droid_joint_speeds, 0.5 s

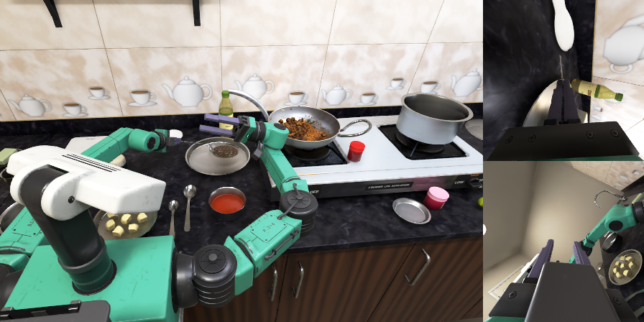R joints 90 61 -93 69 19 91 155, 481 -198 300, -12 94 31, 33 33 -88, 40. L joints 95 -1 -104 27 -77 29 99, 736 -78 78, 76 -38 -53, 52 -13 85, 1. Torso joints 592. Camera -240 -209 710, 79 -10 -61, -11 -99 2

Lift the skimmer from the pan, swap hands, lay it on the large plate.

[0.00, 0.00, 0.00, 0.00, 0.00, 0.00, 0.00, 0.50, -0.06, -0.10, -0.01, -0.18, 0.00, 0.00, 0.01, 1.00, 0.000]
